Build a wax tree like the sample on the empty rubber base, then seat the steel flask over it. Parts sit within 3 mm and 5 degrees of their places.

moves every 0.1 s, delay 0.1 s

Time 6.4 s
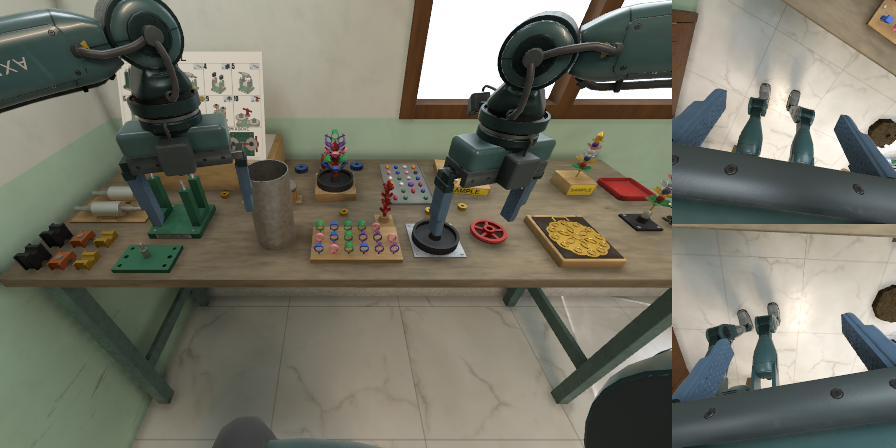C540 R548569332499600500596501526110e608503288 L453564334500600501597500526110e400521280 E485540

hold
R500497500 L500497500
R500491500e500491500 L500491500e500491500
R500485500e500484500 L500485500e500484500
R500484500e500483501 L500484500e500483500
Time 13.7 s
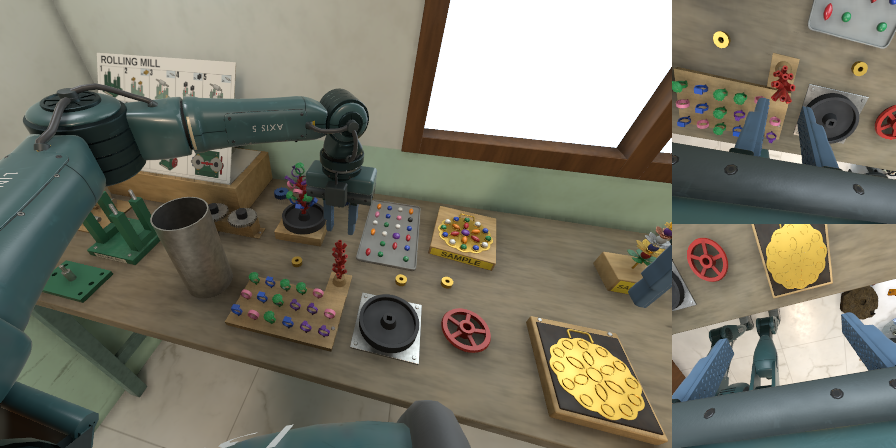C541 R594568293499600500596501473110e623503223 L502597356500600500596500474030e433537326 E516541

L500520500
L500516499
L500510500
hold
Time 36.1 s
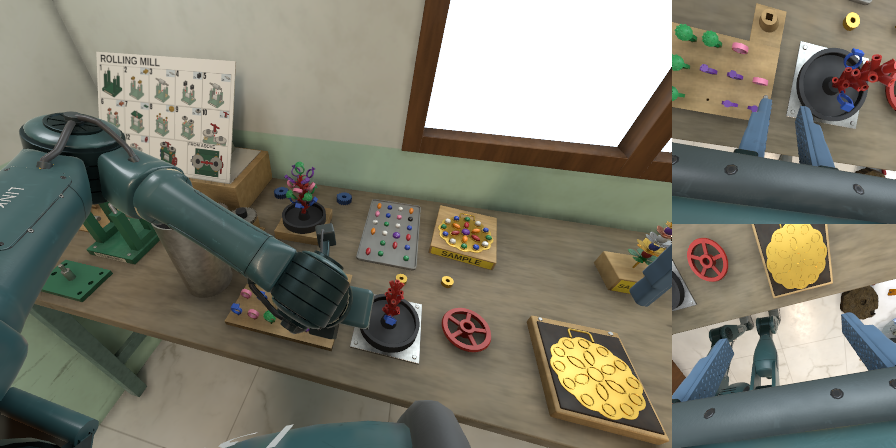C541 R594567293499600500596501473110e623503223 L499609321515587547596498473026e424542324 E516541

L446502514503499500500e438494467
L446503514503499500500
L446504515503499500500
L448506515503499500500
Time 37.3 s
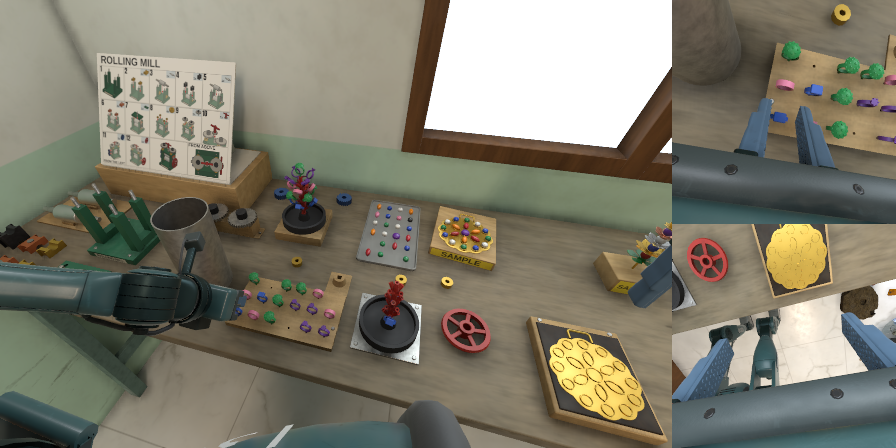C541 R594568293499600500596501473110e623503223 L450622334514582556597501474026e377545286 E516541

hold
hold
L500506501501500500500
L499513501
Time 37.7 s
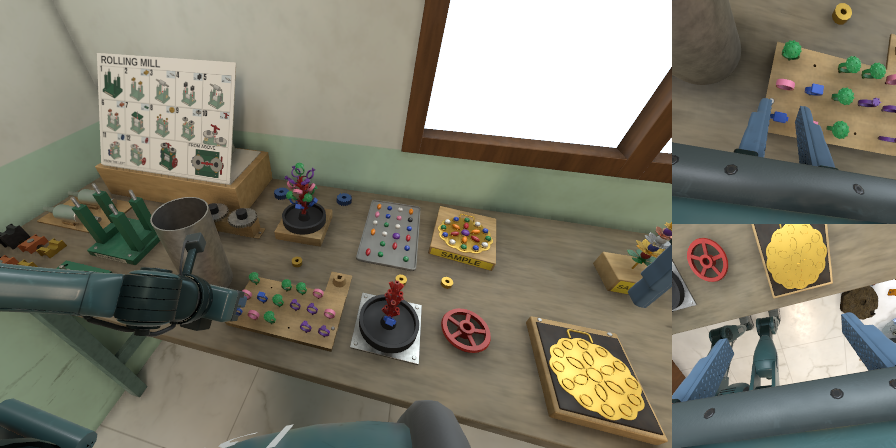C541 R594568293499600500596501473110e623503223 L450622334514582556597501474026e377545286 E516541

L499517500
L500516500
L501512500e501511500
L500507500e499514494
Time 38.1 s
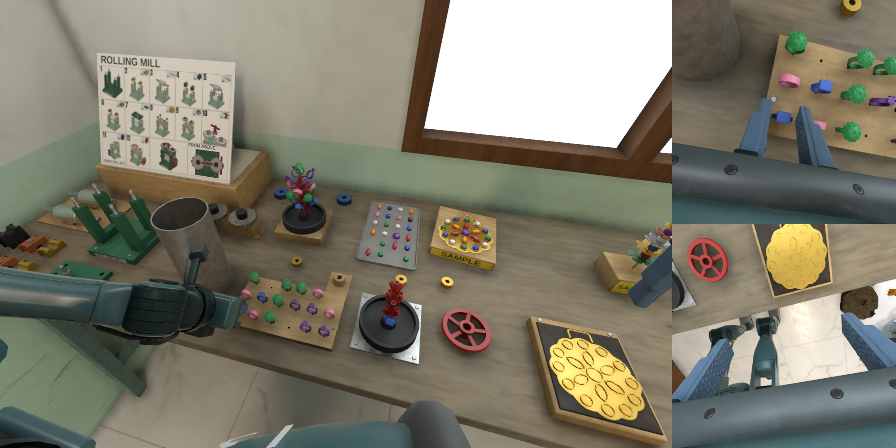C541 R594568293499600500596501473110e623503223 L450628335514581556597501474026e379547288 E516541

Le498510493
L499500500
hold
L500500500500500501495
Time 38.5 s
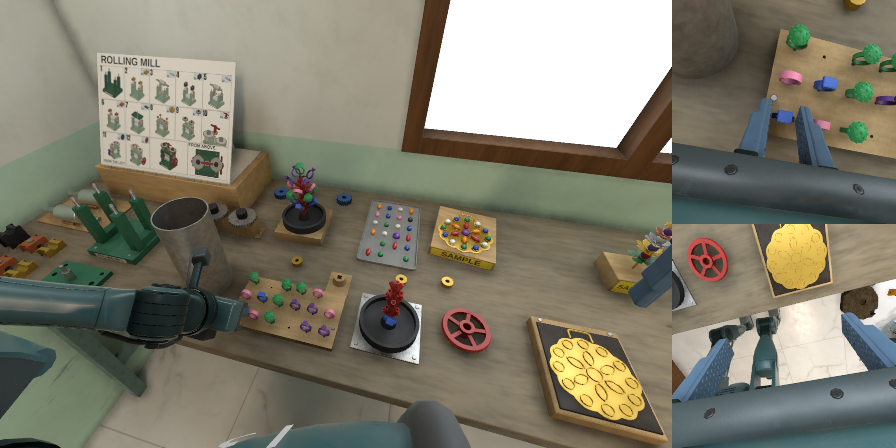C541 R594568293499600500596501473110e623503223 L450630335514581556597501474026e378550286 E516541

hold
L501500500500500500500
hold
L500500500
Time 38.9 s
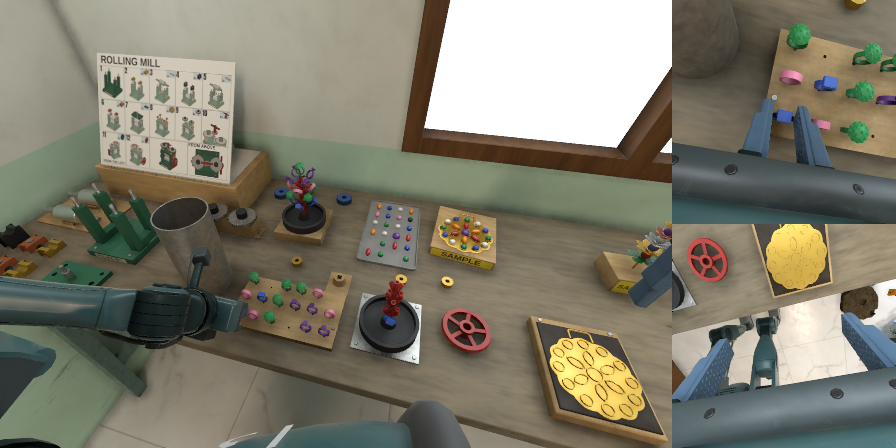C541 R594568293499600500596501473110e623503223 L450630335513582556597502474022e378551287 E516541

hold
hold
hold
L500491500
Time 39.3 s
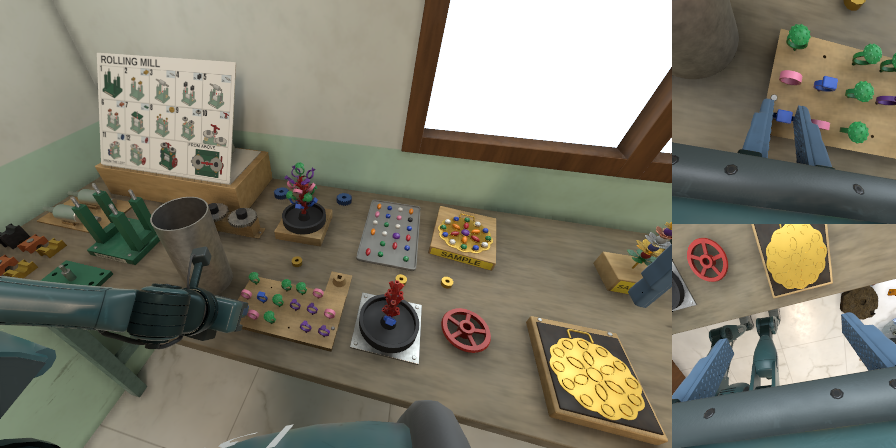C541 R594568293499600500596501473110e623503223 L450630335513582556597502474022e378551287 E516541

L500482500500499500500
L502477500497494498500
L506478500494489497500
L512481501493485496500
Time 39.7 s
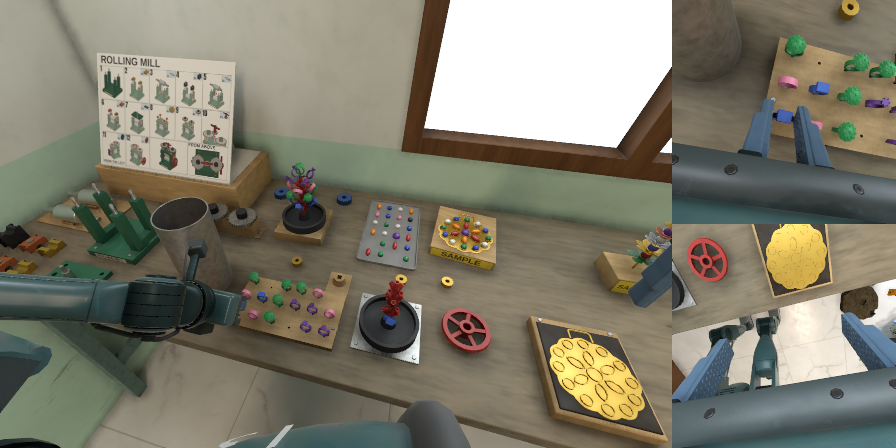C541 R594568293499600500596501473110e623503223 L450624335512582556597500478022e377549285 E516541

L518485500492483496500
L522489500492483496500
L524492500492483496500
L526494500492483496500
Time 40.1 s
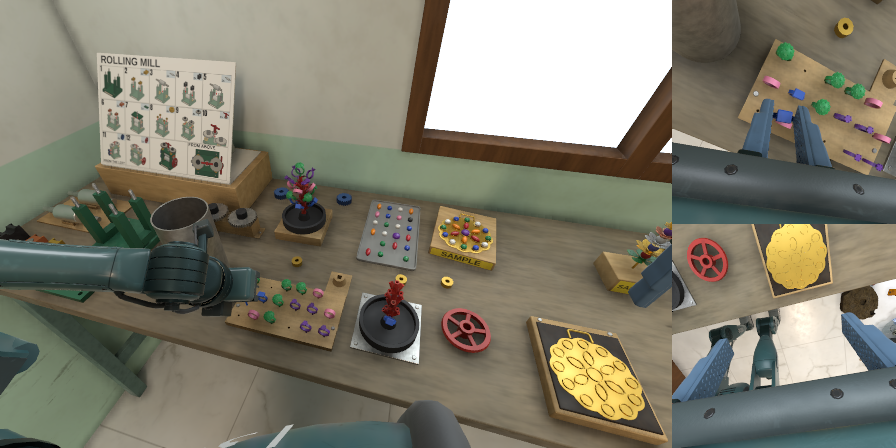C541 R594568293499600500596501473110e623503223 L457617335506587548600493501022e383550294 E516541

L527494500492483495500
L528495500492483495500
L528496500492483496500
L528497499492483496500
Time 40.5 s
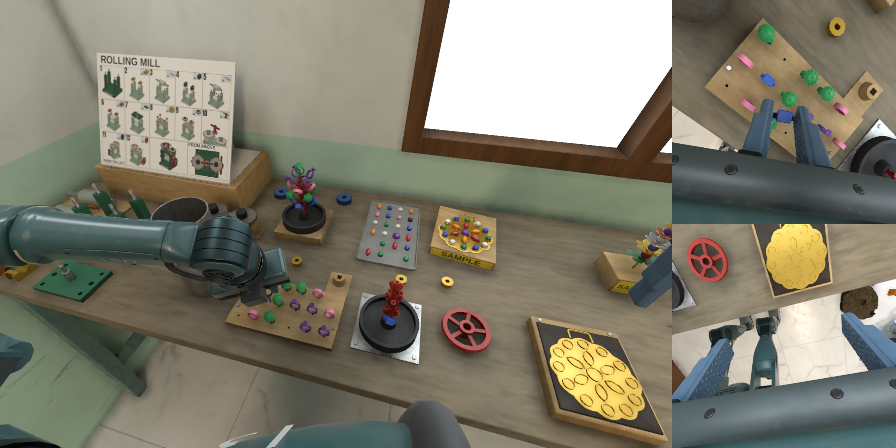C541 R594568293499600500596501473110e623503223 L468614334501592538596488527022e394553306 E516541

L528497499493483495500
L529497500493483495500e528503518
L529497500492484495500
L529497500492484495500
